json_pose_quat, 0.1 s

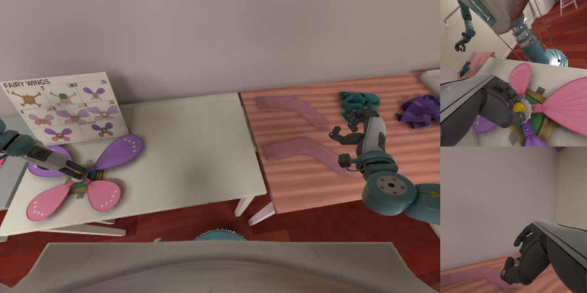R 468 -344 196, 79 20 -57, 55 -64 54, 17, tips 17 25 106, 17 70 108, 6 44 74. L 370 483 48, 0 0 -100, 20 98 0, 22, tips 15 -27 125, 25 -63 126, 6 -64 126. Base. Head 0 60. Camera 168 0 574, 50 0 -87, 0 -100 0
{"right": {"position": [0.468, -0.344, 0.196], "rotation": [0.108, 0.786, 0.411, 0.449], "gripper": 0.017, "thumb": [0.017, 0.025, 0.106], "index": [0.017, 0.070, 0.108], "middle": [0.006, 0.044, 0.074]}, "left": {"position": [0.370, 0.483, 0.048], "rotation": [0.001, -0.099, -0.995, 0.001], "gripper": 0.022, "thumb": [0.015, -0.027, 0.125], "index": [0.025, -0.063, 0.126], "middle": [0.006, -0.064, 0.126]}, "base": [0.000, 0.000, 0.000], "head": [-0.001, 1.046]}

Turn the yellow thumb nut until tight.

{"right": {"thumb": [0.017, 0.024, 0.106]}, "left": {"position": [0.370, 0.482, 0.048], "rotation": [0.001, 0.113, -0.994, 0.001], "gripper": 0.032, "thumb": [0.015, -0.023, 0.125], "index": [0.025, -0.070, 0.126], "middle": [0.006, -0.070, 0.126]}, "head": [-0.003, 1.045]}
